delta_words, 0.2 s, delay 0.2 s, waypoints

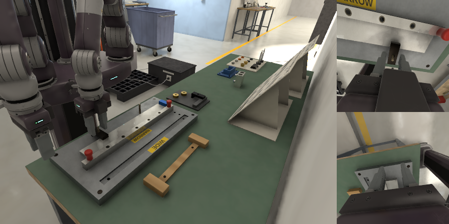R -300 366 377, 0 100 0, -81 0 59, 42. L -215 413 532, -1 100 1, -59 0 -81, 36. Base. Camera 453, 3 54 84, 100 -5 0

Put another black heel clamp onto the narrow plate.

R right 0 ccw 1 L right 23 up 49 away 20 tipaway 0 B501501500
